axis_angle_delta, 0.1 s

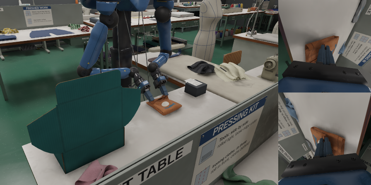R 324 -61 46, 78 9 -61, -62 0 -79, 4. L 324 67 45, 78 -11 -62, 62 0 79, 4. Base. Camera 1221 -876 724, -70 55 -46, 61 79 3

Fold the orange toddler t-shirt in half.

right position: -0.2 0.0 0.1; rotation: 0.13 0.99 -0.01 1.2; gripper: 0.3
left position: -0.2 0.1 0.0; rotation: 0.01 1.00 0.02 1.0; gripper: 0.2
base: 0.0 0.0 0.0
